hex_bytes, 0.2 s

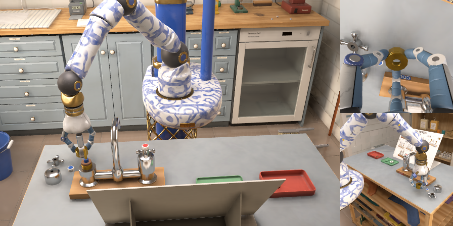R -309 726 986, 0 100 -1, 98 -1 -19, 34, tips 0 -24 145, 22 13 145, -22 13 145. Base. Camera 1616, 0 51 86, 100 1 0

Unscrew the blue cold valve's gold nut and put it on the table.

80F7FE92381180F8B5DDB800800800800800800800800800800800800
